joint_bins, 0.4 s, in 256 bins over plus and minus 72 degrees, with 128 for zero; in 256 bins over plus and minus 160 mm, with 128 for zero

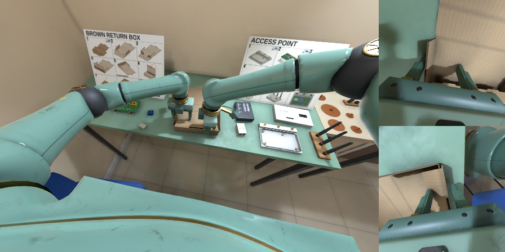R joints 104 5 -124 89 117 -67 3, 452 -6 867, 0 0 -100, -100 -9 0, 45. L joints 71 25 -81 82 99 -102 -90, 512 125 835, 0 -1 -100, 4 -100 1, 70. Torso joints 329. Base. Camera 138 14 1351, 53 10 -84, 19 -98 0

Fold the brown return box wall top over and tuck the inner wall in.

122 135 130 129 120 138 123 85 138 132 128 137 143 118 142 176 128 128 128 128
